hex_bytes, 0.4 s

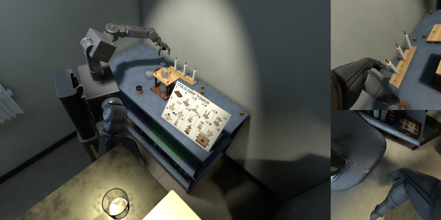R -287 1512 458, -60 78 -18, 72 62 32, 81, tips 13 -10 103, 18 89 104, 3 90 105, -11 90 102, -24 88 86. L 30 968 1366, 0 99 -11, -94 -4 -33, 70, tips 13 2 105, 20 -81 105, 5 -81 106, -8 -34 55, -18 -33 50. Base. Camera 1952, 3 78 63, 100 -4 0

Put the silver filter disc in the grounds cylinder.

80080080080080080000080080080080080080080080080080080080080080080047069194287276D490210800800800800800800800800800800800800800800800800800800
